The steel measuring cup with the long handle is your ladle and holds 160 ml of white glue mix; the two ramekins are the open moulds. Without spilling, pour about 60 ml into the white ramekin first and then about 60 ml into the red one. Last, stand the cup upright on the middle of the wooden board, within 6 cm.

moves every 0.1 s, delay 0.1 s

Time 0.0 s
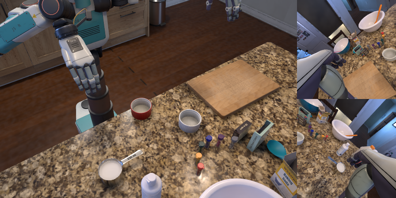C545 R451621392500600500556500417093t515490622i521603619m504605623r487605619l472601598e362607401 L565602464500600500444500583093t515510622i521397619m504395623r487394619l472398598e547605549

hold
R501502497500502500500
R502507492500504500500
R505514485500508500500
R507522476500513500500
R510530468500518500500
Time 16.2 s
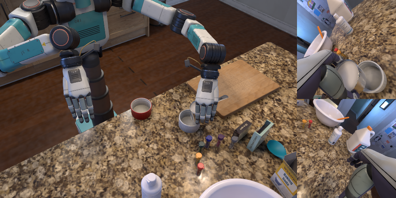C545 R448643383500600501531501405093t515490622i521603619m504605623r487606620l472601598e360618401 L548669399509600499527498596072t515495623i521403621m504414623r488412620l472411604e536631501

L499498500
hold
hold
L499498501499500497500
L497497501498500493500
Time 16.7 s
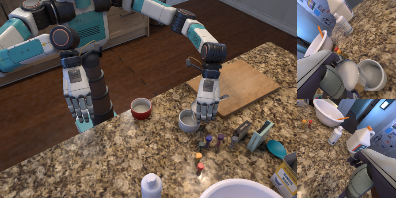C545 R448643383500600501531501405093t515490622i521603619m504605623r487606620l472601598e360618401 L548669400509600499527498596072t515495623i521403621m504414623r488412620l472411604e537631501

L497496501497500489500
L497495501496500486500t502465493i500516502m500512498r500502500l500502501
L497496501496500485500e506495512
L497497501496500485500e505497510
L497497501496500484500t502463492i499517502m501515498r500503500l500502501
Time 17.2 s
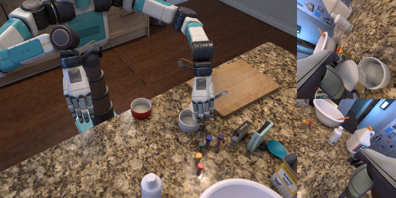C545 R448643383500600501531501405093t515490622i521603619m504605623r487606620l472601598e360618401 L548667400533594493527498596069t515495623i521406622m504414623r488414620l472413605e539630507

L496499501496500484500r500504500l500503501
L496499501495500485500
L496499502495500485500
L496498502496500484500
L496498501496500485500
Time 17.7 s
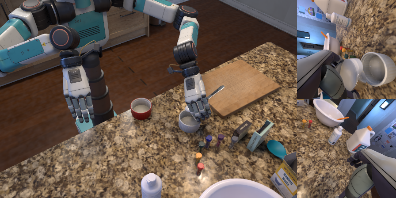C545 R448643383500600501531501405093t515490622i521603619m504605623r487606620l472601598e360618401 L547667400556582486526499596069t515495623i521406622m504414623r488418620l472416606e540632510

L496499501497500488500
L497500502498500491500
L498499501498500495500t502462491i499518502m500516498r500501500l500501500
hold
hold
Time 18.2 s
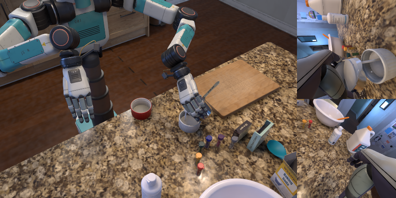C545 R448643383500600501531501405093t515490622i521603619m504605623r487606620l472601598e360618401 L546666400571568482526499597069t516495623i521406622m504414623r488418620l472417606e540634511

hold
hold
hold
hold
hold
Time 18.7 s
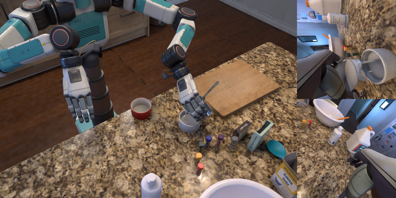C545 R448643383500600501531501405093t515490622i521603619m504605623r487606620l472601598e360618401 L546666400571568481526499597070t516495623i521405622m504415623r488418620l472417606e540634511

hold
hold
L500499500501500502500
L501498500502500506500
L503498500503500510500
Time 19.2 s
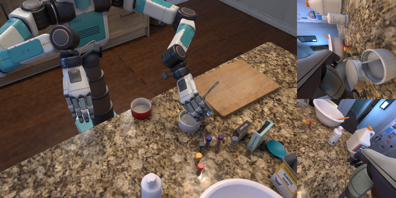C545 R448643383500600501531501405093t515490622i521603619m504605623r487606620l472601598e360618401 L546666400570569482526499597070t516495623i521405622m504415623r488418620l472417606e540634511

L504499500504500512500
L503499500503500511500
L501499500502500509500
L501498500501500507500
L501498500501500505500
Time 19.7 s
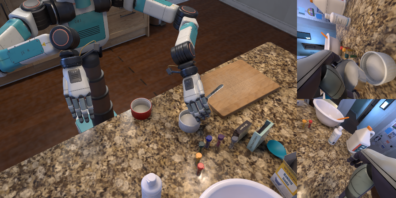C545 R448643383500600501531501405093t515490622i521603619m504605623r487606620l472601598e360618401 L547666400555583486526498596070t516495623i521405622m504415623r488418620l472417606e540632509

L501499500501500504500
L500499500501500504500
L501499500502500506500e500495498
L502499500503500508500
L502499500503500511500
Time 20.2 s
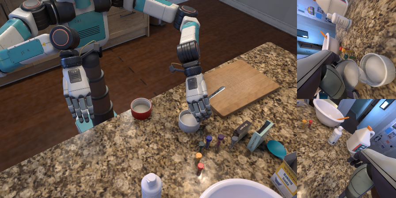C545 R448642383500600501531501405093t515490622i521603619m504605623r487606620l472601598e360618401 L547667400547587488526498596070t516495623i521405622m504415623r488418620l472417606e540631509

L502501500504500514500
L502500500504500513500
L501500500503500510500
L500499500501500505500
hold
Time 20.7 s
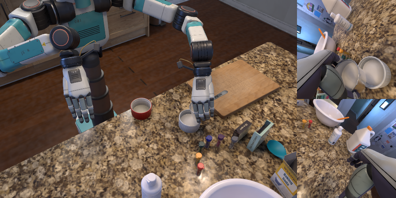C545 R448643383500600501531501405093t515490622i521603619m504605623r487606620l472601598e360618401 L548667399526596495527498596070t516495623i521405622m504415623r488418620l472417606e539630505

hold
hold
L494499503500500501500
L485498505
L473496509
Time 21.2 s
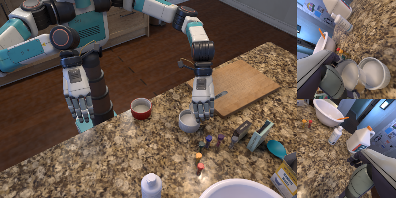C545 R448643383500600501531501405093t515490622i521603619m504605623r487606620l472601598e360618401 L547667400526597495527498596070t516495623i521405622m503415623r488418620l472417606e539630506

L463496513
L453497517
L447497519e503500508
L445498520e502500506
L445500519e500502501
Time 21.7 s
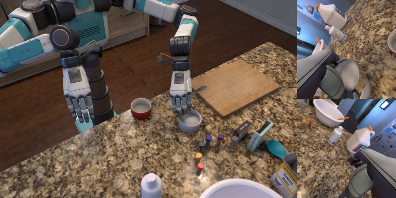C545 R448642383500600501531501405093t515490622i521603619m504605623r487606620l472601598e360618401 L523666408526596494527499596070t516495623i521405622m503415623r488418620l472417606e541631512

L450502518
L457502515
L469501511
L481501507
L491500503
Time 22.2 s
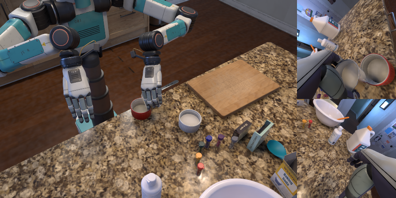C545 R448643383500600501531501405093t515490622i521603619m504605623r487606620l472601598e360618401 L501667416526596494527499596070t516495623i521405622m503415623r488418620l472417606e540633510

hold
hold
hold
L500498500499500496500
L499498500498500491500
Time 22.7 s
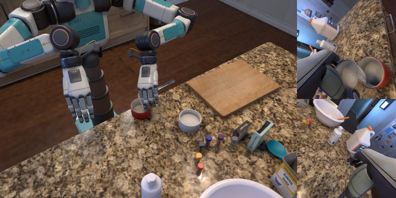C545 R448643383500600501531501405093t515490622i521603619m504605623r487606620l472601598e360618401 L499667417526596494527498596070t516495623i521405622m503415623r488418620l472417606e540633509

L497498500497500487500
L496498500496500484500
L496498500495500482500
L495498501495500482500
L495499502495500482500
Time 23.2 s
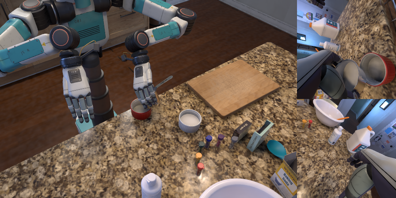C545 R448643383500600501531501405093t515490622i521603619m504605623r487606620l472601598e360618401 L499667416549587488526498596070t516495623i521405622m503415623r488418620l472417606e538633505

L495499502495500481500
L494499502495500481500
L494500502495500482500
L494501502495501482500e491501486
L494502502495500482500e491500485
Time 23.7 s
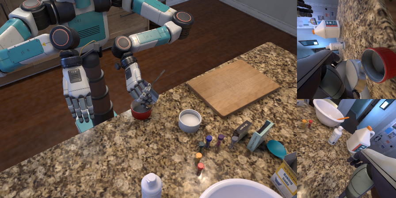C545 R448643383500600501531501405093t515490622i521603619m504605623r487606620l472601598e360618401 L497666417575563481526499597070t516495623i521405622m503415623r488418620l472417606e534634498

L494502502495500482500e489501484
L494503502495500482500e489502485
L495502502496500486500
L496502501498500490500
L498501501499500494500
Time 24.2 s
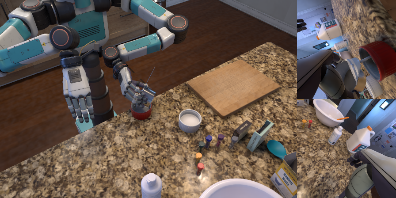C545 R448643383500600501531501405093t515490622i521603619m504605623r487606620l472601598e360618401 L494666417591533476526500597070t516495623i521405622m503415623r488418620l472417606e528635490

hold
hold
hold
hold
hold
